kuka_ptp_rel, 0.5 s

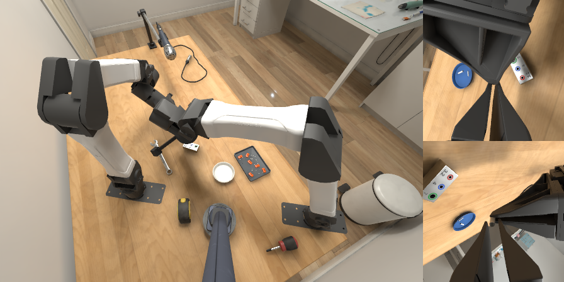R joints 76 27 81 47 135 101, 270 158 120, 76 11 -64, 34 77 54, 15. L joints -1 4 118 62 46 30, 287 169 110, -5 -70 -71, -57 61 -56, 6. Camera -92 10 631, 53 8 -85, 15 -99 0

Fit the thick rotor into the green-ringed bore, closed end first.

R: PTP_REL {A1 -0.01, A2 0.00, A3 -0.01, A4 0.23, A5 -0.27, A6 0.04}
R: GRIP(0.0)
L: PTP_REL {A1 -0.12, A2 -0.07, A3 0.13, A4 -0.06, A5 -0.18, A6 0.05}
L: GRIP(20.7)
